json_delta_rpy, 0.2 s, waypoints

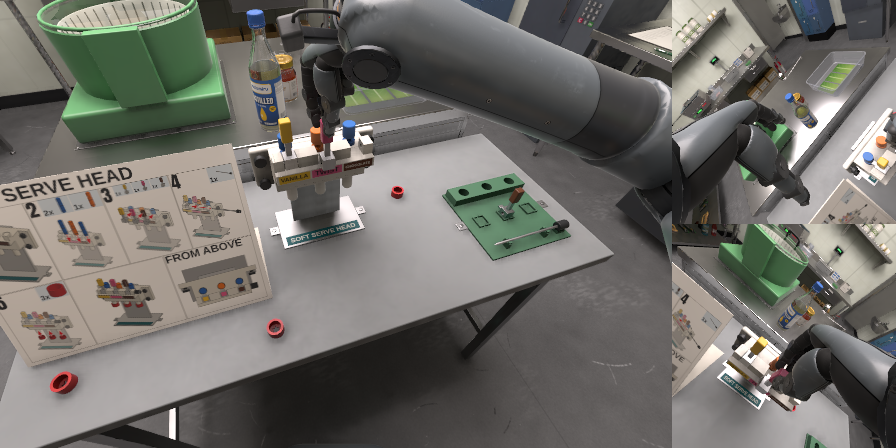R 530 15 307, 0 1 -100, 91 41 0, 9, tips 17 33 124, 25 60 125, 6 59 125, -13 42 57. L 577 193 484, 0 0 -100, -100 0 0, 96, tips 17 13 122, 29 -106 123, 6 -107 125, -18 -107 121. Base. Head 0 50. Camera 128 0 552, 65 0 -76, 0 -100 0

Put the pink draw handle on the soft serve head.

{"right": {"position": {"x": 15.3, "y": 4.9, "z": -0.5}, "rotation": {"roll": -0.2, "pitch": 0.1, "yaw": -0.2}, "grip": 0.00, "thumb": {"thumb_x": 1.7, "thumb_y": 16.7, "thumb_z": -5.9}, "index": {"index_x": -1.0, "index_y": -9.1, "index_z": -3.0}, "middle": {"middle_x": 0.0, "middle_y": -7.7, "middle_z": -3.7}, "ring": {"ring_x": 0.2, "ring_y": -0.7, "ring_z": 0.5}}, "left": {"position": {"x": -0.5, "y": 0.0, "z": 0.2}, "rotation": {"roll": 0.1, "pitch": 0.0, "yaw": 0.1}}, "base": {"forward": -0.1, "left": 0.0, "turn_left": 0.0}, "head": {"pan": -0.2, "tilt": 0.0}}
